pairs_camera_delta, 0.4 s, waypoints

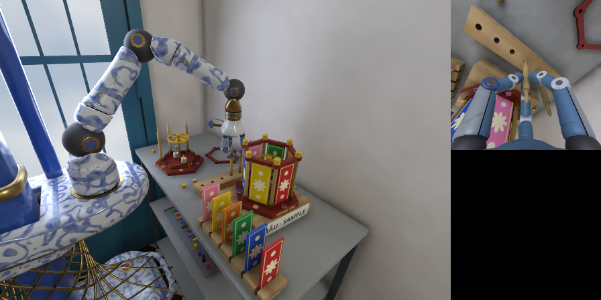R 26 17 862, -2 89 46, 76 -29 59, 10, tips 0 -13 146, 12 7 146, -11 6 147. Base. Camera 542, 2 -89 -46

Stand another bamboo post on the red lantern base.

position x=+0 y=-23 z=-12 grip=-10 thumb thumb_x=+0 thumb_y=+13 thumb_z=-7 index index_x=-17 index_y=-10 index_z=-11 middle middle_x=+18 middle_y=-10 middle_z=-12 | base forward=+0 left=+0 turn_left=+0.0
